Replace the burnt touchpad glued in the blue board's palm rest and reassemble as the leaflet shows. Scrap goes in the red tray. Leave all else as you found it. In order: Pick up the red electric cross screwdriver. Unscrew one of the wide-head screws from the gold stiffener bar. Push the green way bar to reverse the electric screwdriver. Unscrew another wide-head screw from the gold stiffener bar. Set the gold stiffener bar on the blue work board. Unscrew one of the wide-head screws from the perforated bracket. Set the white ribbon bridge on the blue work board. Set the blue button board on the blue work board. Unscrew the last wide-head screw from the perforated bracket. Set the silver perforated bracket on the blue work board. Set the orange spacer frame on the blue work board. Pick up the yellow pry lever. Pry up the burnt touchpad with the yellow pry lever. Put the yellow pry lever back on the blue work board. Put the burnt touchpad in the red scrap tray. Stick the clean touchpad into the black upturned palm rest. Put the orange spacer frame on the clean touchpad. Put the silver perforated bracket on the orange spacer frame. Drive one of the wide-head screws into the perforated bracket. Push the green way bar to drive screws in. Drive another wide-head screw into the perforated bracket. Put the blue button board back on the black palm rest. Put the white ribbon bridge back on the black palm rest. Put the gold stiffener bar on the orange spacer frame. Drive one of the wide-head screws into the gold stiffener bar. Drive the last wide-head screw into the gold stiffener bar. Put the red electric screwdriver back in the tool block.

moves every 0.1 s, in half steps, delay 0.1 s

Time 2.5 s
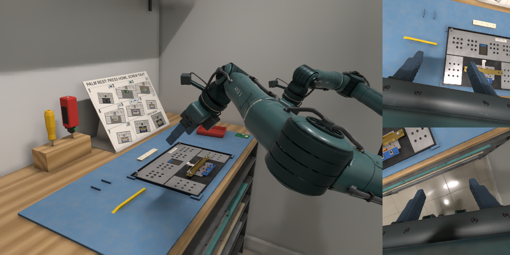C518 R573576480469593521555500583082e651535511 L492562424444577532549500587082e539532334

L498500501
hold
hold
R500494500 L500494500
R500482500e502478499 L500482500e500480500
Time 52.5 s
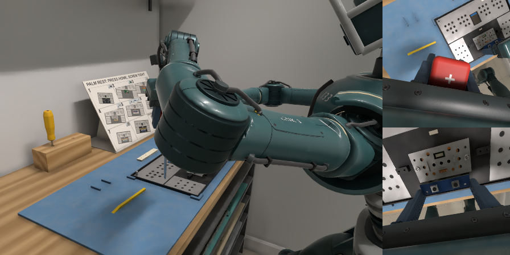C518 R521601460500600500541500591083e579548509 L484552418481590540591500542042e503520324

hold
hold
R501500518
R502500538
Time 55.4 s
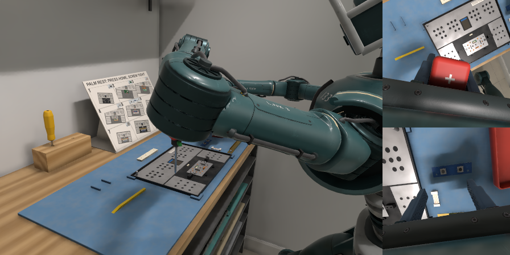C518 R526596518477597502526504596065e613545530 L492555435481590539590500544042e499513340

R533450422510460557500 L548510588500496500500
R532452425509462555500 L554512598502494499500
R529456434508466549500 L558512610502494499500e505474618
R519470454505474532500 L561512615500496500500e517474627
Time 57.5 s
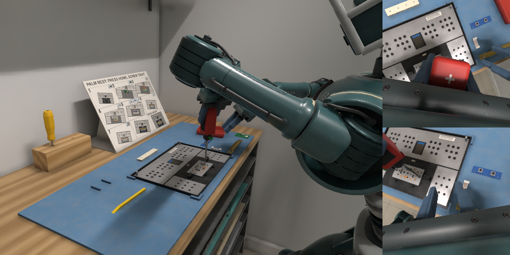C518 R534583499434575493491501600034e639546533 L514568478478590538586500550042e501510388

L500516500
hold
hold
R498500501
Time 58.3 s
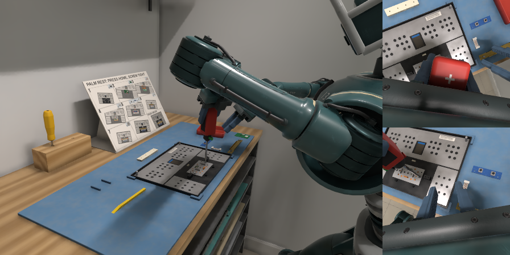C518 R534583499434575493491500600034e639546533 L514567478478590538586500550042e502510388

hold
L497520499
hold
hold
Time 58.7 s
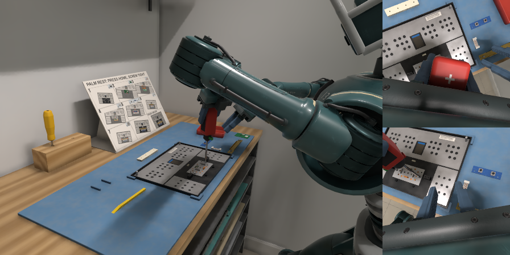C518 R534583499434575493491500600034e639546533 L514567478478590538586500550042e501510388

hold
L500518500
hold
hold
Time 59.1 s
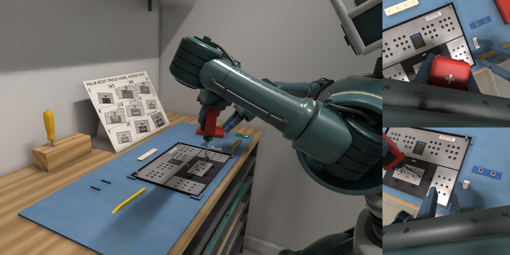C518 R534583499434575493491500600034e639546533 L514568478478590538586500550042e501510388

hold
hold
L499516498
hold
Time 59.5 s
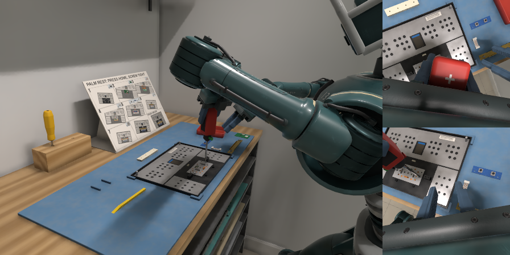C518 R534583499434575493491500600034e639546533 L514567478478590538586500550042e502510388

hold
L498516501
hold
hold
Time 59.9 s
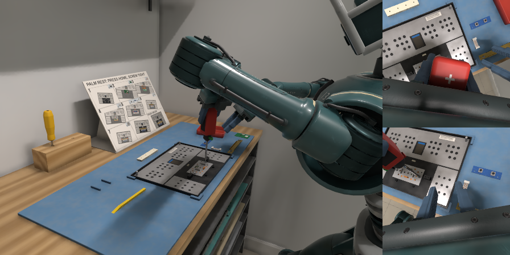C518 R534583499434575493491500600034e639546533 L514567478478590538586500550042e502510388

hold
hold
hold
hold
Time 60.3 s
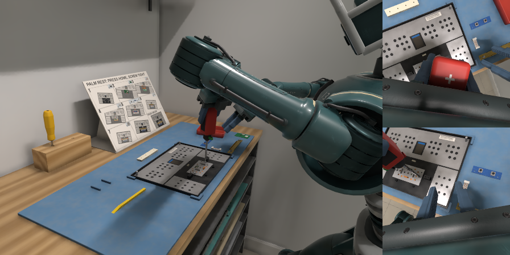C518 R534583499434575493491500600034e639546533 L514567478478590538586500550042e502510388

hold
hold
hold
hold
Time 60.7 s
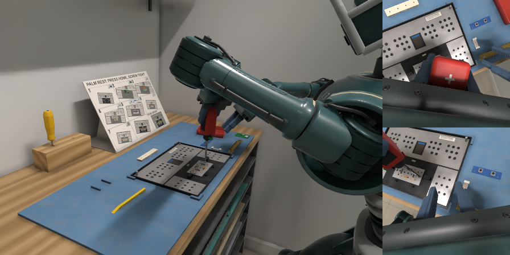C518 R534583499434575493491500600034e639546533 L514567478478590538586500550042e502510388

hold
hold
hold
hold
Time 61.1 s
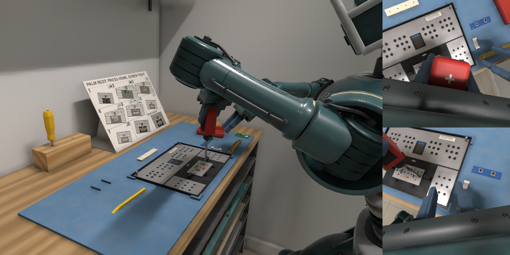C518 R534583499434575493491500600034e639546533 L514567478478590538586500550042e502510388

hold
hold
hold
hold
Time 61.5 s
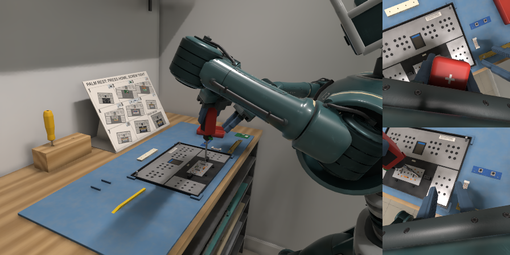C518 R534583499434575493491500600034e639546533 L514567478478590538586500550042e502510388

hold
hold
hold
hold
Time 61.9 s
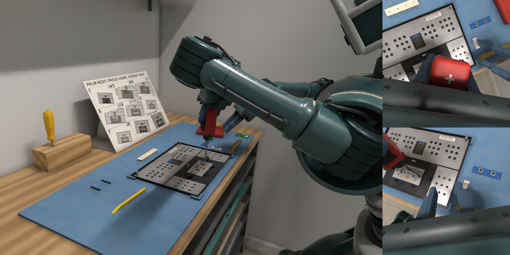C518 R534583499434575493491500600034e639546533 L514567478478590538586500550042e502510388

hold
L499506498
L499496498
L499482498
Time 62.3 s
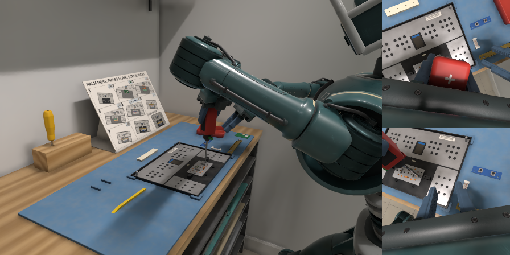C518 R534583499434575493491500600034e639546533 L514567478478590538586500550042e502510388

L496468493e506478490
L486466469
L474474444
L464484424
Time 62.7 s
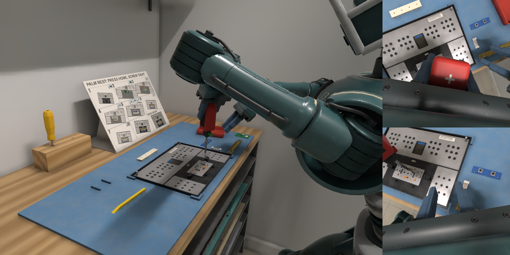C518 R534583499434575493491501600034e639546533 L513562476478590538586500550042e502507384

L462490420
L469502437
L480512458
L492518479e498504480
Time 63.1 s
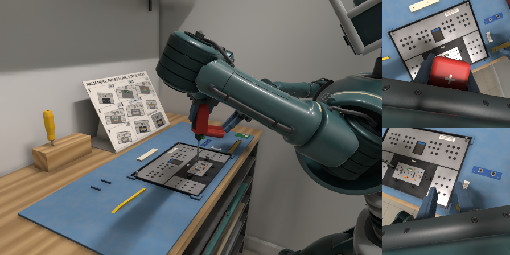C518 R534583499434575493490501600034e639546533 L505561460478590538586500550042e497508368

L498514492
L500508500
hold
hold
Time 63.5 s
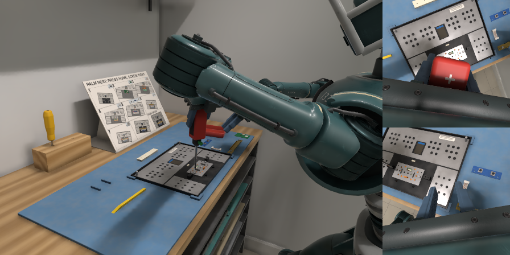C518 R534583499434575493491501600034e639546533 L504564457478590538586500550042e497509365

hold
L502506499501500502500
L502514499
L502516499
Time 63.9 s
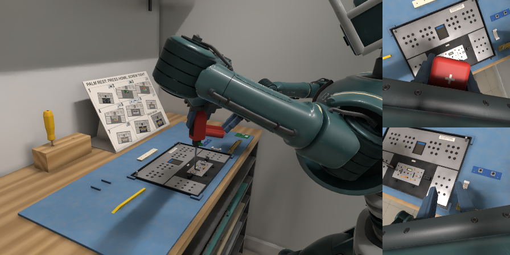C518 R534583499434575493491501600034e639546533 L504566457477590538586501550042e497510365

L502516499502498499500
L502516499
L500516500500500500500
L500514500
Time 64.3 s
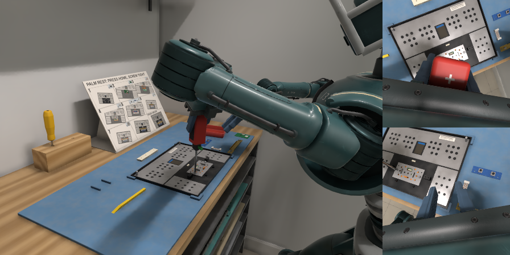C518 R534583499434575493491500600034e639546533 L505568457477589538586500551042e496511365

hold
hold
hold
hold
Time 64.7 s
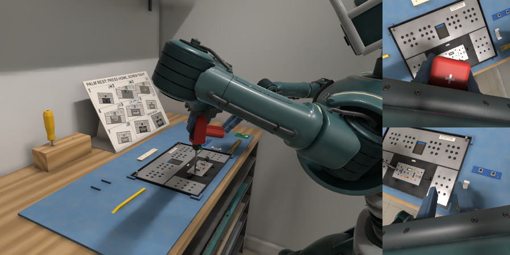C518 R534583499434575493491500600034e639546533 L505568457477589538586501551042e496511365

hold
L498516501
L498518501
hold
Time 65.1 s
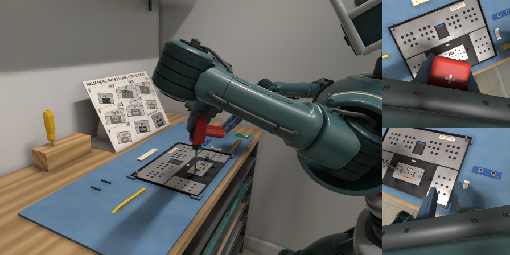C518 R534583499434575493491500600034e639547533 L505568457477589538586500551042e496511365

L500520500
hold
hold
L497520499
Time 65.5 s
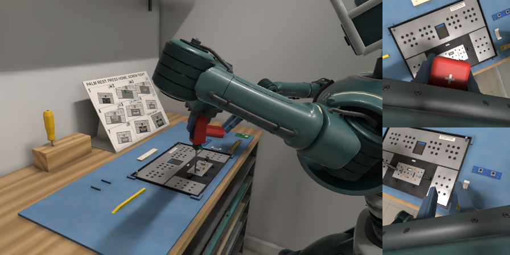C518 R534583499434575493491500600034e639546533 L505568457477589538586501551042e496511365

hold
L498520501
hold
L498520501
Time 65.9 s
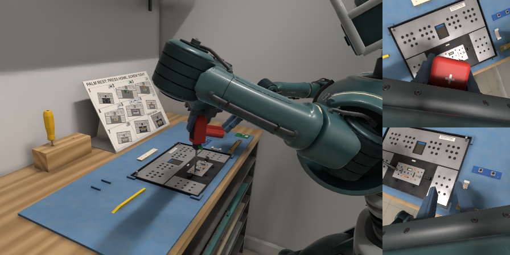C518 R534583499434575493491500600034e639547533 L505567457477589538586500551042e496511365

hold
L498518501
hold
hold
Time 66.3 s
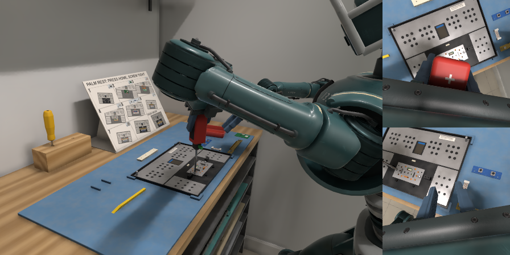C518 R534583499434575493491500600034e639547533 L505567457477589538586501551042e496511365

hold
hold
hold
hold
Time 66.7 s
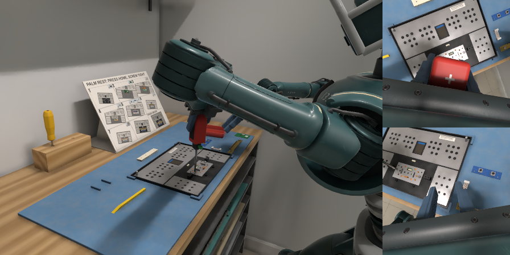C518 R534583499434575493491500600034e639546533 L505567457477589538586500551042e496511365

hold
hold
hold
hold
